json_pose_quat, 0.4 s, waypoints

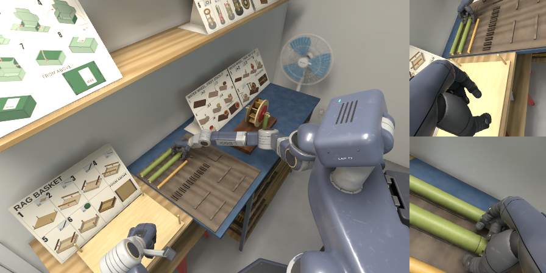R 659 -412 30, 28 16 -95, 91 -37 21, 27, tips 15 18 124, 15 76 125, 6 44 74, -10 40 67, -22 39 60. L 511 153 234, 0 0 -100, -27 96 0, 15, tips 15 -26 124, 15 -68 125, 6 -43 75, -10 -40 67, -21 -39 60. Base. Camera 251 405 990, 21 -71 -67, -96 -27 -2
{"right": {"position": [0.659, -0.412, 0.030], "rotation": [0.014, 0.811, 0.562, 0.165], "gripper": 0.027, "thumb": [0.015, 0.018, 0.124], "index": [0.015, 0.076, 0.125], "middle": [0.006, 0.044, 0.074], "ring": [-0.010, 0.040, 0.067], "little": [-0.022, 0.039, 0.060]}, "left": {"position": [0.511, 0.153, 0.234], "rotation": [0.002, 0.134, -0.991, -0.001], "gripper": 0.015, "thumb": [0.015, -0.026, 0.124], "index": [0.015, -0.068, 0.125], "middle": [0.006, -0.043, 0.075], "ring": [-0.010, -0.040, 0.067], "little": [-0.021, -0.039, 0.060]}, "base": [0.000, 0.000, 0.000]}

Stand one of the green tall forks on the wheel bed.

{"right": {"position": [0.659, -0.412, 0.028], "rotation": [0.014, 0.811, 0.562, 0.164], "gripper": 0.019, "thumb": [0.015, 0.024, 0.124], "index": [0.015, 0.071, 0.125], "little": [-0.021, 0.039, 0.060]}, "left": {"gripper": 0.014, "little": [-0.022, -0.039, 0.059]}}
